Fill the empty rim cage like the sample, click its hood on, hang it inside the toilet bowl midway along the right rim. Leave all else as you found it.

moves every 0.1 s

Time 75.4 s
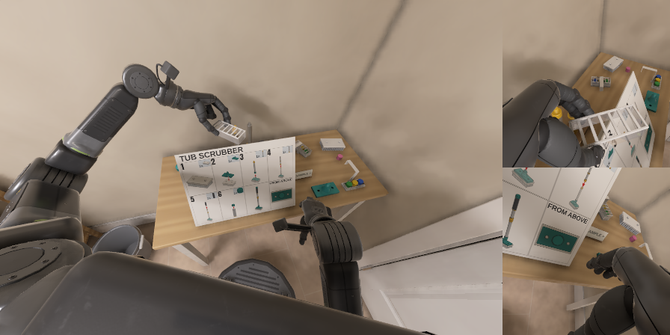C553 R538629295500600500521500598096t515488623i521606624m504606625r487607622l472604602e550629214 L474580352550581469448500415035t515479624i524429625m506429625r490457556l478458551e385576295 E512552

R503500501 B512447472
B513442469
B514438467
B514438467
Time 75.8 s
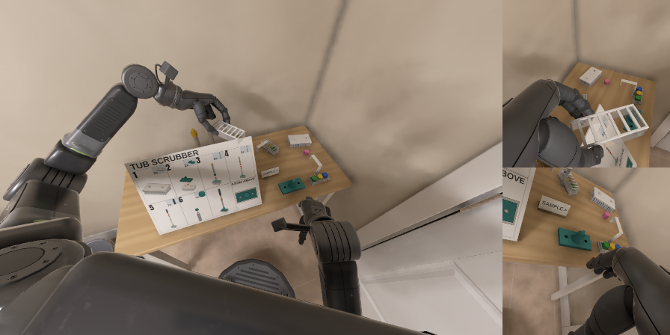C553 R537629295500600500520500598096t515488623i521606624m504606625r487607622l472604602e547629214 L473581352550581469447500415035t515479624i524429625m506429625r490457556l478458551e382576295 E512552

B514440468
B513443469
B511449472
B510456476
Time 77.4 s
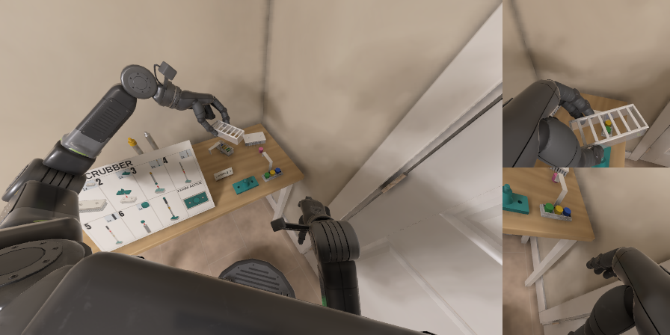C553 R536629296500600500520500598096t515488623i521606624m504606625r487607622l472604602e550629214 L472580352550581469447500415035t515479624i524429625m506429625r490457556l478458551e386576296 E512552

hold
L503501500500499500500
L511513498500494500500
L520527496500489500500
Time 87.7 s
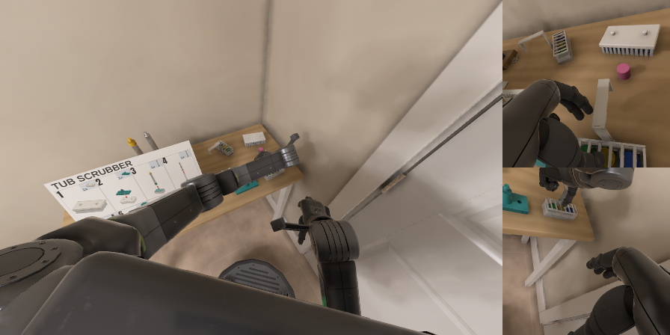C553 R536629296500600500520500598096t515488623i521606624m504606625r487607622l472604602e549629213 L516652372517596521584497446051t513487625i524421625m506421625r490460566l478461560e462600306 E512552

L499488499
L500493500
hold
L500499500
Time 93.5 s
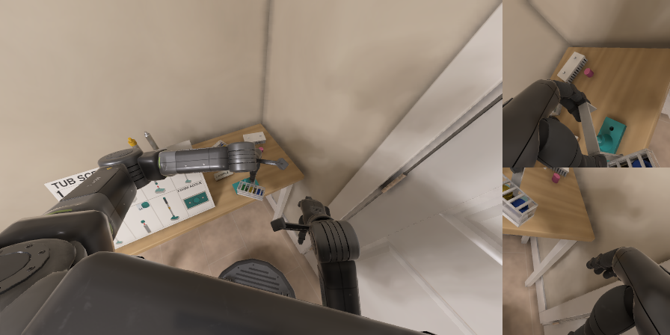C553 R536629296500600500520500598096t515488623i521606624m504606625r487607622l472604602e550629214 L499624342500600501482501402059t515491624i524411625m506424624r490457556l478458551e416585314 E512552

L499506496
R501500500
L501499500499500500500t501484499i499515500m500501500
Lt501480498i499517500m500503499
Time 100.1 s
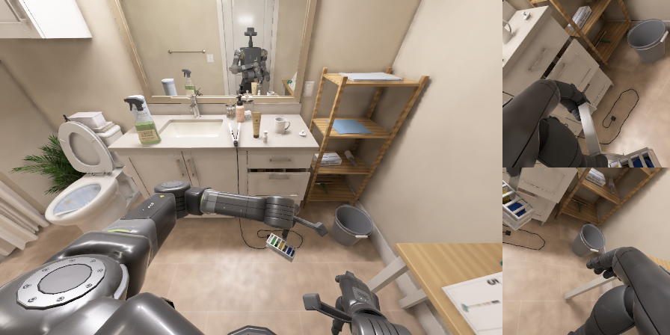C539 R553634279500600500546500589096t515488623i521606624m504606625r487607622l472604602e543635196 L529631332500600500454500411061t516492624i524411625m506421624r490457556l478458551e441591329 E528538

Lt501490500i499512500m500499500 B505503539
Lt501483499i499514500m500504500 B507504546
Lt501477497i499517499m500507499 B508504553
Lr500499500 B509504560
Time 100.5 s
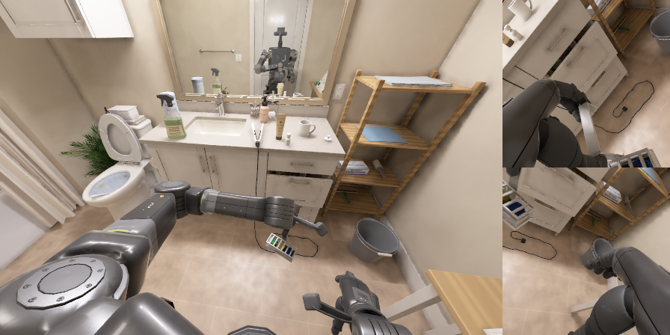C539 R553634279500600500546500589096t515488623i521606624m504606625r487607622l472604602e543635195 L529631332501600500454500411057t515490624i525411625m506426624r490458557l478459552e443591329 E528538

Lt502480498i498516500m500502500r500499499 B509505565
Lt503486499i498514500m500498501l500499499 B510506569
Lt503490500i498513500m500496501 B511506574
Lt502493500i499511500m500495501 B511506577
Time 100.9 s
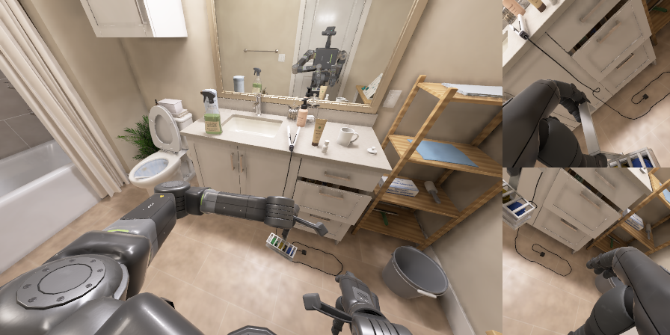C539 R553634279500600500546500589096t515488623i521606624m504606625r487607622l472604602e542635194 L529631332501600500454500411059t516491625i524410625m506424625r490457556l478458551e443591329 E528538

Lt501494500i499510500m500495500l500500501 B511506580
Lt500492500i499512500m500498500r500500501l501501501 B511506580
Lt501486499i499514500m500502499 B512506582
Lt501479498i499516500m500506499 B512506580
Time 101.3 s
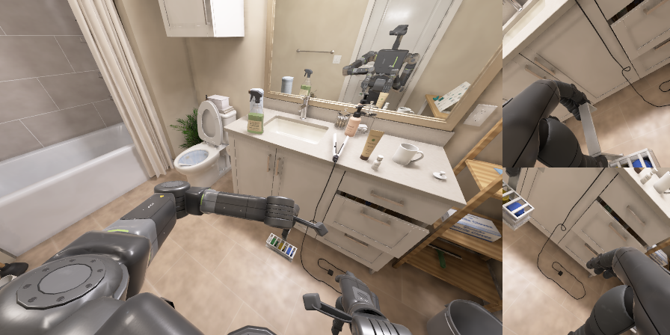C539 R553634279500600500546500589096t515488623i521606624m504606625r487607622l472604602e542635194 L529631332501600500454500411060t515492625i524411625m506423624r490457557l479459552e443591329 E528538

Lt502477497i499517499m500506499 B511506579
Lr499500499 B511507578
Lt503482498i498515500m499500500l500499499 B511506575
Lt502488499i498514500m500497501 B510506571
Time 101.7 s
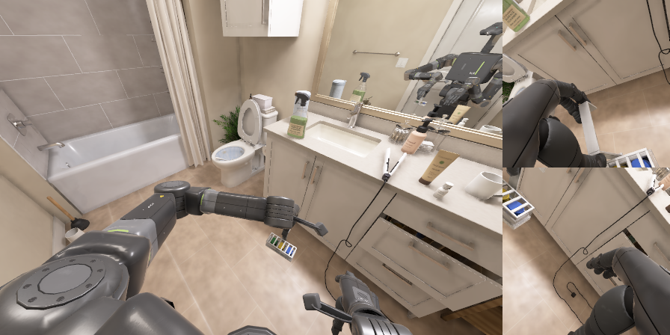C539 R553634279500600500546500589096t515488623i521606624m504606625r487607622l472604602e543635196 L529631332501600500454500411056t515490624i525410625m506427624r490457556l478459551e440591328 E528538

Lt502492500i498512500m500495501 B509505565
Lt502494500i499511500m500495501 B509505561
Ll500501501 B508504555
Lt501490499i499512500m500499500r500500501 B507503547
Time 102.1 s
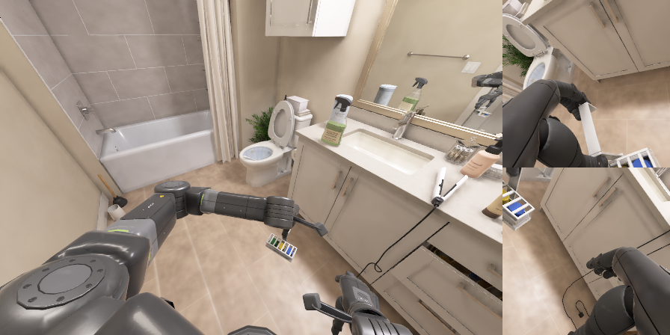C539 R553634279500600500546500589096t515488623i521606624m504606625r487607622l472604602e543635195 L529631332501600500454500411061t516492625i524411625m506421625r489457556l478458551e442591329 E528538

Lt501482498i499515500m500504499 B505503539
Lt502477497i498517499m500506498 B504502532
Lt502479498m500505499r500500499 B503502524
Lt502482499i498515500m500501500l501499499 B503501515
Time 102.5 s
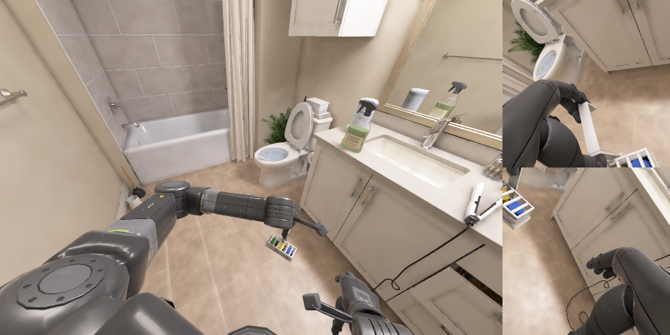C539 R553634279500600500546500589096t515488623i521606624m504606625r487607622l472604602e543635196 L529631332501600500454500411057t515490624i524410625m506427623r490457557l478459552e441591328 E528538

Lt502488499i499513500m500497501 B501500507
Lt502492500i499511500m500495501
Lt502493500i499510500m500495501
Li499511500l500501501
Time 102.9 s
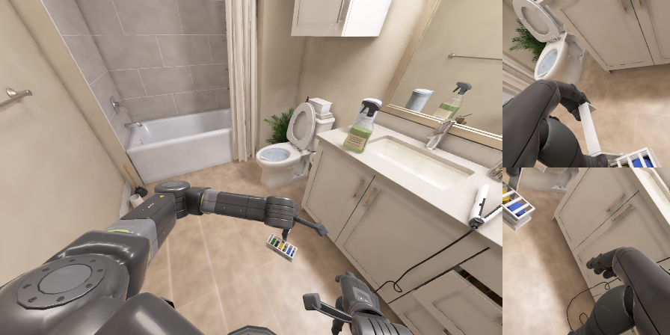C539 R553634279500600500546500589096t515488623i521606624m504606625r487607622l472604602e543635197 L529631332501600500454500411061t516492624i524411625m506422625r490457556l478458551e440591328 E528538

Lt501487499i499513500m500501500r500500501
Lt501480498i499516500m500505499
Lt501477497i499517499m500506498
Lt502479498m500504499r500500499l501499499
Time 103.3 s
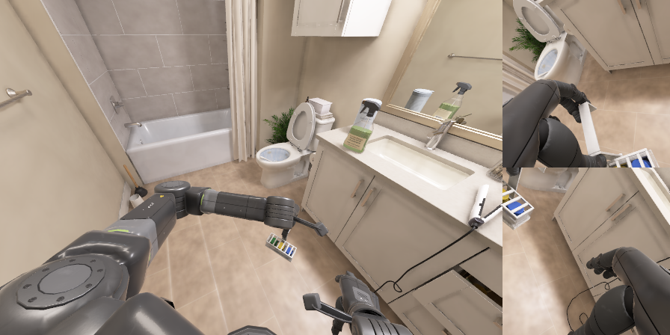C539 R553634279500600500546500589096t515488623i521606624m504606625r487607622l472604602e543635196 L529631332501600500454500411057t514490624i524410625m506426623r490457557l478459552e440591328 E528538

Lt502483499i499515500m500500501
Lt503488499i499513500m500496501r500499499
Lt503492500i499511500m500495501
hold
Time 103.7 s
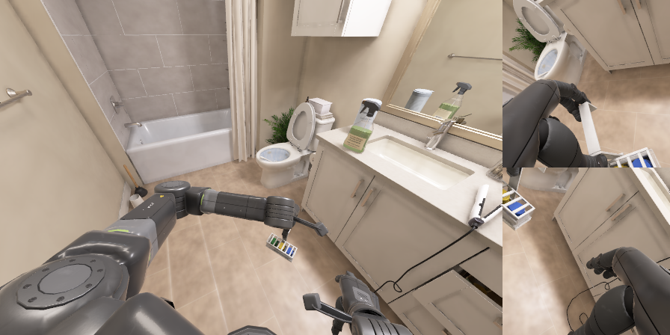C539 R553634279500600500546500589096t515488623i521606624m504606625r487607622l472604602e543635196 L529631332501600500454500411060t516491624i524410625m506423625r490457556l478458551e440591328 E528538

E497508
Lt500491499 E492518
E490523
hold
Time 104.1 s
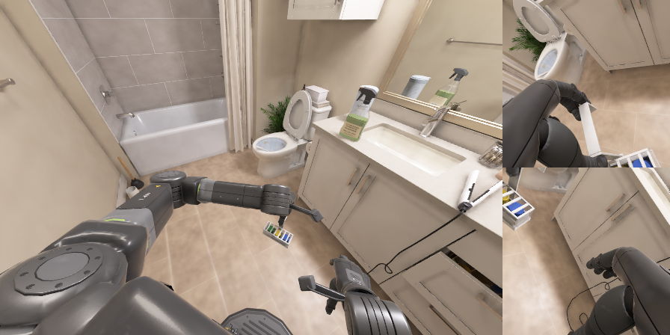C543 R551633281500600500544500590096t515488623i521606624m504606625r487607622l472604602e544633199 L526629334501600500456500410060t515492624i524411625m506422625r490457556l478458551e437589327 E526542

hold
hold
hold
hold
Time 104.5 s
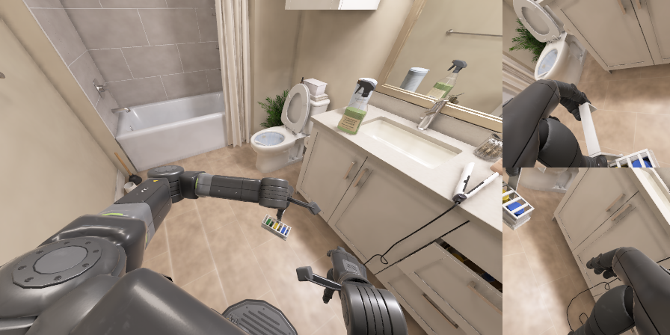C544 R551632282500600500543500590096t515488623i521606624m504606625r487607622l472604602e544633199 L525629335501600500457500410060t515492624i524411625m506422625r490457556l478458551e436589327 E526543

hold
hold
Lt502487500i498512500m500501500r500501501l500501501 B501501500
Lt502481499i498515500m500504499 B504503499
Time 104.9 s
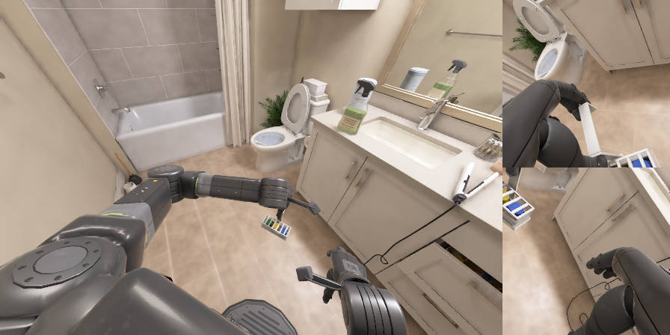C544 R551632282500600500543500590096t515488623i521606624m504606625r487607622l472604602e544633199 L525629335500600500457500410060t515492624i524411625m506422625r490457557l478459551e436589327 E526543

B509508497
Lt502483499r500499499l500499499 B515513495
Lt502485499i499514500m500499500 B521518494
Lt502487499 B527522492
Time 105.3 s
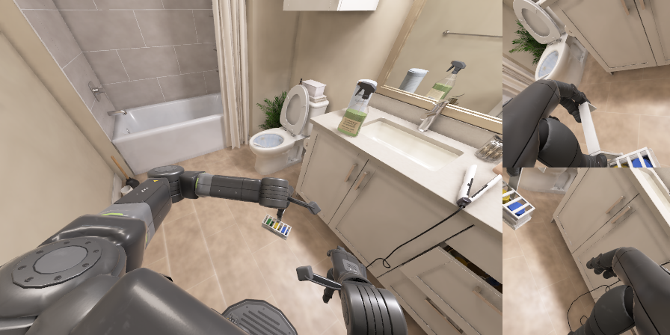C543 R551632283500600500543500590096t515488623i521606624m504606625r487607622l472604602e545633199 L525629335500600500457500410058t515490624i524410625m506425624r490457556l478458551e437589326 E526543

Lt502488499i499513500m500498501 B532527490
B537531489
Lt501487499i499515500 B541534488
B545537486
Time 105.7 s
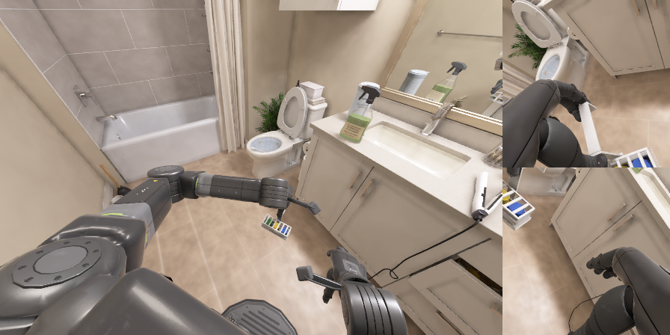C543 R551632282500600500543500590096t515488623i521606624m504606625r487607622l472604602e544633200 L525629335500600500457500410059t516491624i524410625m506423625r490457556l478458551e436589328 E526543

B548539485
B550541485
B553544484
B553545484
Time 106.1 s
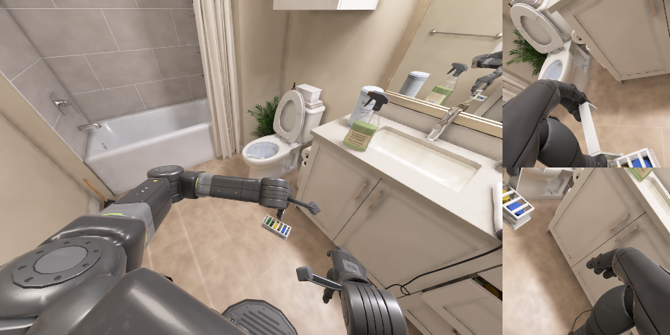C544 R551632282500600500543500590096t515488623i521606624m504606625r487607622l472604602e546633196 L525629335500600500457500410059t515491624i524411625m506423625r490457556l478458551e437589323 E526543

B555545484
B555545484
B554544484
B552543484
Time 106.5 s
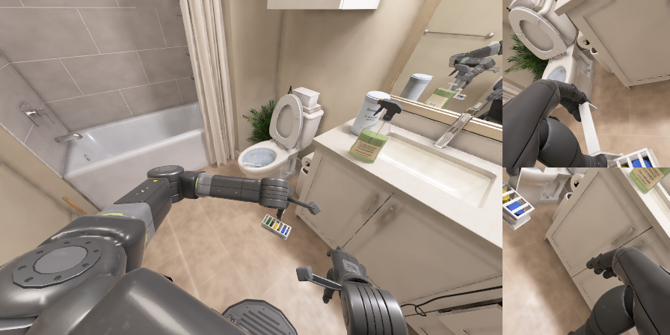C544 R551632282500600500543500590096t515488623i521606624m504606625r487607622l472604602e546633195 L525629334501600500457500410059t515491624i524411625m506423625r490457556l478458551e437588323 E526543

B550542484
B547539486
B545537487
B542534488
